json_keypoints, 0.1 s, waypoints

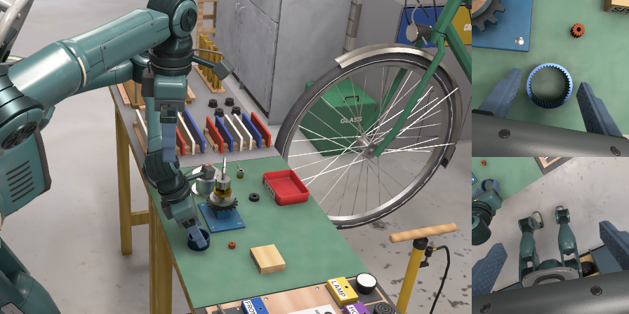R 402 -109 416, 0 0 -100, 0 -100 0, 110. L 463 110 37, 41 6 -91, 15 -99 0, 66. Base. Camera 430 -971 904, 8 85 -52, 100 -6 7
{"right": {"points": [402.2, -109.1, 535.8, 402.4, -44.0, 415.9, 402.0, -174.0, 415.8]}, "left": {"points": [413.4, 102.8, 146.0, 469.0, 67.4, 36.8, 456.0, 152.8, 36.7]}, "base": [0.0, 0.0, 0.000]}

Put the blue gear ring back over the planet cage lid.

{"right": {"points": [402.2, -108.9, 534.9, 402.3, -43.8, 415.0, 402.0, -173.8, 414.9]}, "left": {"points": [412.6, 103.0, 131.0, 468.4, 67.4, 22.0, 456.6, 153.0, 22.2]}, "base": [-0.2, 0.0, 0.000]}
